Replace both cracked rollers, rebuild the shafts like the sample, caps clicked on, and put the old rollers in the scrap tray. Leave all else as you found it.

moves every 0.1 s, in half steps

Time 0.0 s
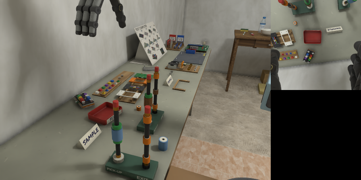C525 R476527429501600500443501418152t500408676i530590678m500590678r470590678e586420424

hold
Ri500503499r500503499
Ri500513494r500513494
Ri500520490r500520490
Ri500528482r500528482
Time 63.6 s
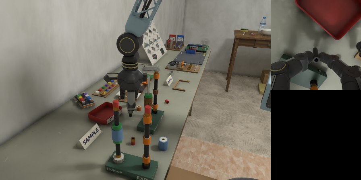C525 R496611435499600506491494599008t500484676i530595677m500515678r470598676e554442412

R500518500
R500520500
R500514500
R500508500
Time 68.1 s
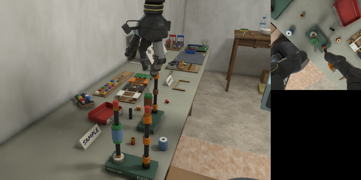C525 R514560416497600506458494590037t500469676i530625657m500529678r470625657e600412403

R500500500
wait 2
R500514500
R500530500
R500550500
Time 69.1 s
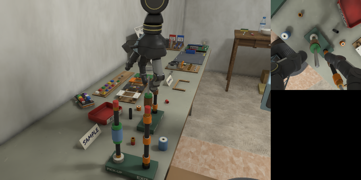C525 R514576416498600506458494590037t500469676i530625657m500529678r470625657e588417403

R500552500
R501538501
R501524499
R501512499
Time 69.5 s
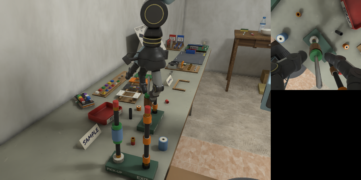C525 R514585417498600506458494590037t500469676i530625657m500529678r470625657e582420403

hold
hold
hold
R500496503t500503500m500496500
R499496504t500505500m500495500
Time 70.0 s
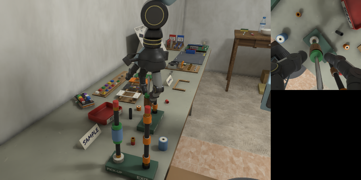C525 R514585417497600506458494590035t500470676i530625657m500528678r470625657e582421403

Rm500495500
Rt500505500m500495500
Rt500504500m500495500
Rt500501500m500495500
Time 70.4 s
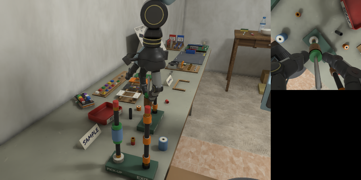C525 R514585417497600506458494590025t500474676i530625657m500523678r470625657e582421403

Rt500501500m500497499
R500496500t500505498i500496503m500492497r500497502
R501480499t500509497i500493506m500487495r500493506
R503458497t500510497i500493506m500486495r500493506
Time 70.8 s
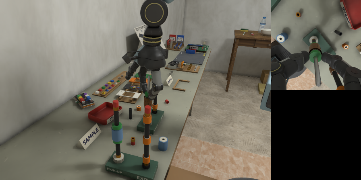C525 R514582417497600506458494590023t500475675i530620661m500521678r470620661e583420403

R503438497t500510497i500492506r500492506
R501426499i500492506r500492506
R500420500i500492506m500486495r500492506
R501422499i500492505r500492505
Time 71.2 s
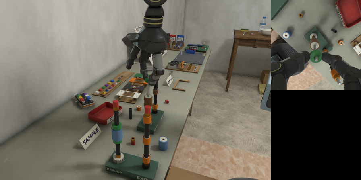C525 R514568417497600506458494590022t500476675i530611668m500521678r470611668e594414403

R494436489i500492505r500492505
R484452473i500492505m500485495r500492505
R470474451i500492505r500492505
R457490433
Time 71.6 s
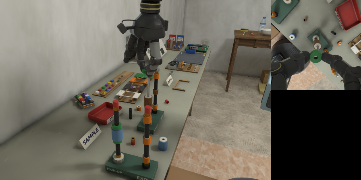C525 R510559410497600506458494591022t500476675i530602674m500521678r470602674e599412401

R451506421
R449520420
R460546438
R471572458
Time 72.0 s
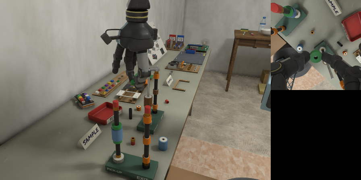C525 R501565395498600506458494590022t500476675i530599675m500521678r470599675e590416396

R487592479
R496600493
R500604500
R501604501
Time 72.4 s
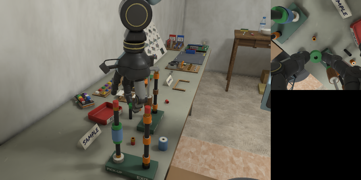C525 R499585394498600506458494590022t500476675i530599675m500521678r470599675e576425393

R501598501
R501586501
R500564500
R500542500
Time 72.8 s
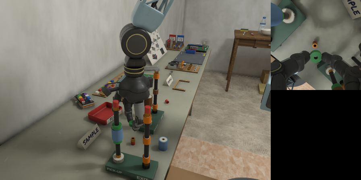C525 R499602394498600506458494590022t500476675i530599675m500521678r470599675e564433391

R501520501
R501506501
hold
hold
R500514500
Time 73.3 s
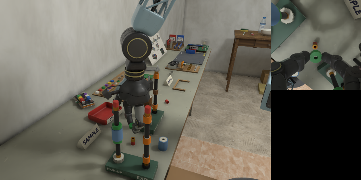C525 R500603394497600506458494590022t500476675i530599675m500521678r470599675e562435391

R500528500
R500542500e472526506
R500544500e470528507
R501540501e473526502
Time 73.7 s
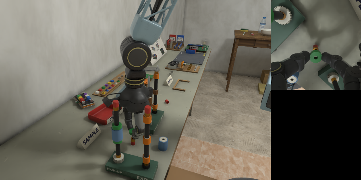C525 R500610394498600506458494590022t500476675i530599675m500521678r470599675e557439392

R501532501e479520496
R500522500e486514497
R501514501e490510499
R500506500e497506500
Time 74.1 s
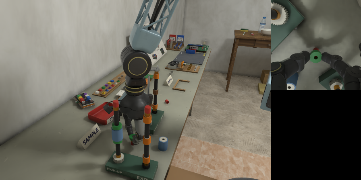C525 R500616394497600506458494590022t500476675i530599675m500521678r470599675e554443391

Re499502501
R500502500
hold
hold
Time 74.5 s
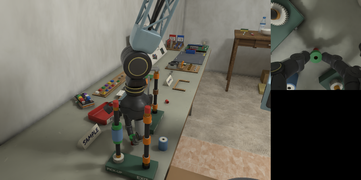C525 R500616394497600506458494590022t500476675i530599675m500521678r470599675e554443391

Rt500504499m500493498
Rt500499500m500499500
Rm500501500
Rt500499500
Rt500499500m500501500
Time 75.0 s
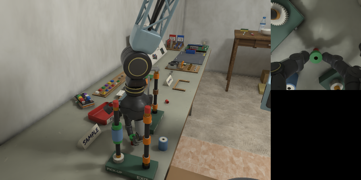C525 R500616394497600506458494590025t500475675i530599675m500523678r470599675e554443391

Rm500501500
Rt500495500i500502499m500505500r500502499
Rt500494500i500513492m500506500r500513492
Rt500495500i500515491r500514491
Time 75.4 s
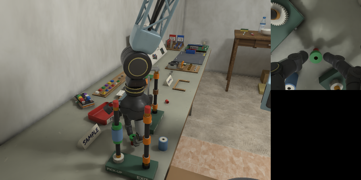C525 R500616394497600506458494590034t500470676i530606671m500528678r470606671e554443391

Ri500514491r500514491
Ri500511492r500513490
Ri500507494r500511491
Ri500506495r500505495
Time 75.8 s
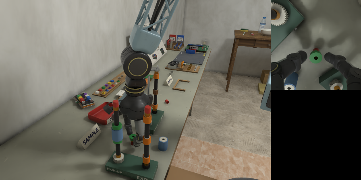C525 R500616394497600506458494590037t500469676i530618663m500529678r470618663e554443391

Ri500505496r500505496
Rr500506494
Ri500505495
Ri500503497
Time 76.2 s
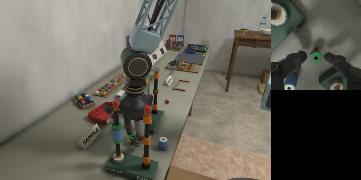C525 R500616394497600506458494590037t500468676i530623659m500529678r470620661e554443391

R500496500t500498500m500502500
R501476501
R501450501m500502500r500505496
R500418500
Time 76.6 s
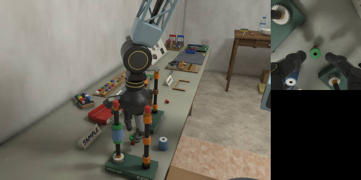C525 R500609394497600506458494590041t500467676i530624657m500531678r470620661e557440392

R503398500
R500386500r500504496
R501382501
R501382501
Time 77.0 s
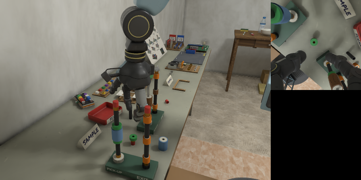C525 R500587394497600506458493590041t500467676i530624657m500531678r470622660e572427394

R503384506r500504496
R513390521r500503497
R525400541
R540420565
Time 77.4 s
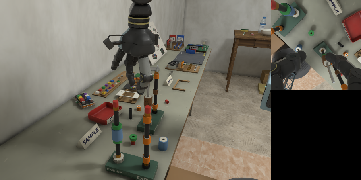C525 R503565399496600506458493590041t500467676i530624657m500531678r470621661e588417397

R551440580
R552462581r500503497
R545478572
R529500548
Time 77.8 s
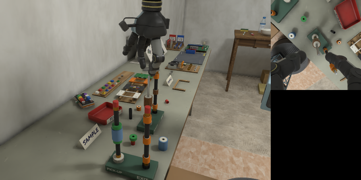C525 R513558414497600505458494591041t500467676i530624657m500531678r470620662e601411403

R516514527r500503497
R506516508
Rr500503497
Rr500503497
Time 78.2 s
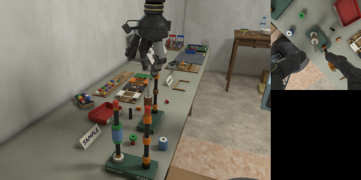C525 R514560416497600505458494590041t500467676i530624657m500531678r470618663e600412404

R500500500r500503497
Rr500503497
R500510500r500504496
R500524500
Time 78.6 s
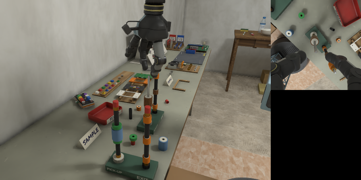C525 R514561416497600505458494590041t500467676i530624657m500531678r470615665e600412403

R499546501r500506495
R499564501
R500576500
R500576500r500505496
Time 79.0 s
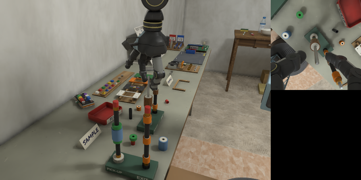C525 R514574416498600505458494590041t500467676i530624657m500531678r470618663e591415404

R499572501r500505496
R500568503r500505496
R500556500r500504496
R500538500r500503497
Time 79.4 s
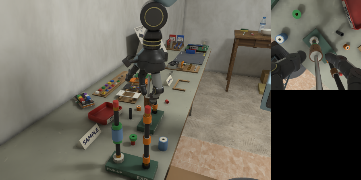C525 R514587416498600505458494590041t500467676i530624657m500531678r470623659e580421404

R500520500
hold
hold
hold
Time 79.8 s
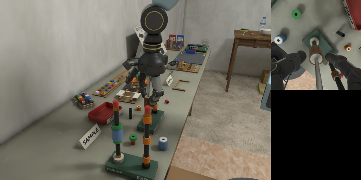C525 R514589417497600506458494590041t500467676i530624657m500531678r470624657e578422404

hold
Rt500501500m500498500
Rt500504500m500495500
Rm500495500
Rt500504500m500495500
Rt500504500m500495500
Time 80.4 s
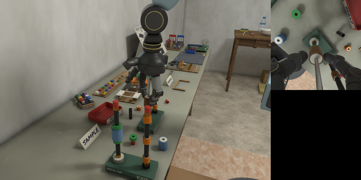C525 R514589417497600506458494590032t500471676i530624657m500526678r470624657e579422404

Rt500504500m500495500
Rt500504501m500494500
Rt500501500m500497499
Rt500504499i500496503m500491497r500496503
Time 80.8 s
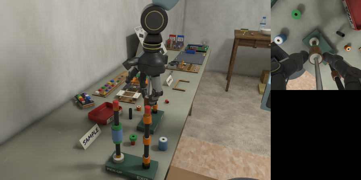C525 R514589417497600506458494590029t500472676i530624657m500524679r470624657e579422404

Rt500508497i500493506m500486495r500493506
R500496500t500509496i500492506m500485494r500492506
R500476500t500510497i500492506m500484495r500492506
R500452500i500492506r500492506
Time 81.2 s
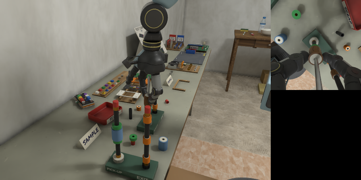C525 R514586417497600506458494590026t500473675i530615664m500523678r470615664e580422404

R503430500i500492505m500484495r500492505
R503420500i500492505r500492505
R500416500i500492505r500492505
R500414500i500492505r500492505
